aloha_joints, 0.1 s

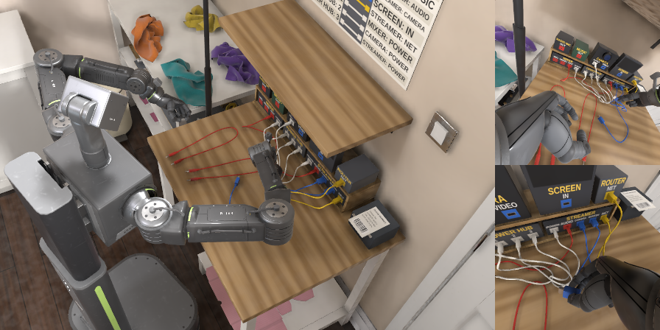R joints 95 50 -107 108 70 -64 138, 546 -171 96, 14 60 -79, 42 -76 -50, 7, tips 12 31 105, 20 49 106, 5 51 106, -9 36 47, -18 35 43. L joints 94 74 -101 129 97 -33 80, 430 122 192, -22 -86 -47, -91 1 41, 10, tips 15 -23 91, 15 -55 91, 6 -37 63, -8 -34 55, -18 -33 50. Torso joints 656. Base. Camera -246 -806 1395, 46 42 -78, 71 -70 4
[1.647, 1.299, -1.765, 2.244, 1.698, -0.570, 1.390, 0.13, 0.015, -0.023, 0.091, 0.015, -0.055, 0.091, 0.006, -0.037, 0.063, -0.008, -0.034, 0.055, -0.018, -0.033, 0.050, 1.663, 0.877, -1.868, 1.876, 1.227, -1.126, 2.404, 0.09, 0.012, 0.031, 0.105, 0.020, 0.049, 0.106, 0.005, 0.051, 0.106, -0.009, 0.036, 0.047, -0.018, 0.035, 0.043, 0.656, 0.000, 0.000, 0.000]

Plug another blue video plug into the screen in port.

[1.647, 1.299, -1.765, 2.244, 1.700, -0.570, 1.389, 0.13, 0.015, -0.022, 0.091, 0.014, -0.056, 0.091, 0.006, -0.037, 0.062, -0.008, -0.034, 0.055, -0.018, -0.033, 0.049, 1.643, 0.896, -1.819, 1.760, 1.409, -1.105, 2.379, 0.00, 0.014, 0.046, 0.099, 0.019, 0.041, 0.103, 0.004, 0.044, 0.103, -0.009, 0.036, 0.046, -0.018, 0.035, 0.043, 0.656, 0.000, 0.000, 0.000]
